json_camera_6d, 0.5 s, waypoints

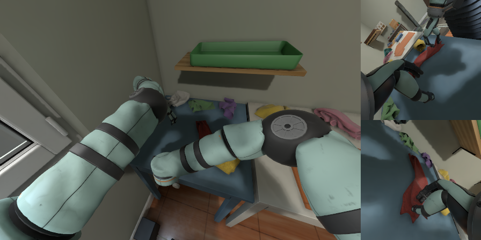R 46 182 521, 18 64 75, 67 -64 38, 17, tips 13 24 105, 17 54 105, 4 54 105. L -68 8 608, 8 73 68, -90 -24 36, 52, tips 13 -7 105, 18 -72 106, 3 -72 105. Base. Head 17 29. Camera 1258, -8 -73 -68
{"right": {"position": [0.046, 0.182, 0.521], "rotation": [-0.721, -0.432, 0.542, 0.669, -0.639, 0.380], "gripper": 0.017, "thumb": [0.013, 0.024, 0.105], "index": [0.017, 0.054, 0.105], "middle": [0.004, 0.054, 0.105]}, "left": {"position": [-0.068, 0.008, 0.608], "rotation": [-0.424, 0.641, -0.640, -0.902, -0.239, 0.359], "gripper": 0.052, "thumb": [0.013, -0.007, 0.105], "index": [0.018, -0.072, 0.106], "middle": [0.003, -0.072, 0.105]}, "base": [0.000, 0.000, 0.000], "head": [0.300, 0.500]}

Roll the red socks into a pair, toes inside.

{"right": {"position": [0.043, 0.182, 0.517], "rotation": [-0.721, -0.432, 0.542, 0.669, -0.639, 0.381], "gripper": 0.032, "thumb": [0.013, 0.017, 0.105], "index": [0.017, 0.061, 0.105], "middle": [0.004, 0.061, 0.105]}, "left": {"position": [-0.068, 0.008, 0.608], "rotation": [-0.424, 0.640, -0.640, -0.902, -0.239, 0.359], "gripper": 0.053, "thumb": [0.013, -0.007, 0.105], "index": [0.018, -0.072, 0.106], "middle": [0.003, -0.072, 0.105]}, "base": [0.000, 0.000, 0.000], "head": [0.299, 0.500]}
